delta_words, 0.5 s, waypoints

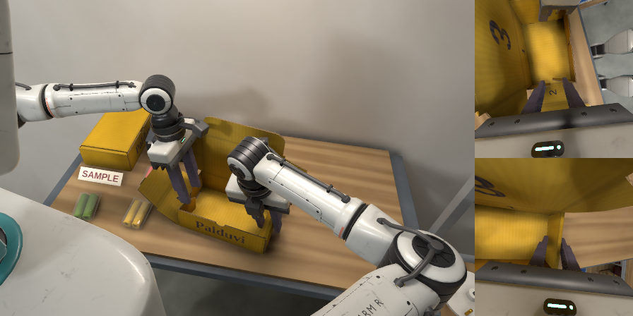R 101 666 451, 25 96 13, 91 -19 -37, 30. L -89 632 518, 19 98 -11, -34 -4 -94, 45. Base. Camera 1517, 3 71 71, 100 -4 0

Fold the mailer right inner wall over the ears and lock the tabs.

R right 8 down 7 near 2 tipright 1 close 20 L left 1 down 10 away 1 tipleft 1 open 1 B500500500
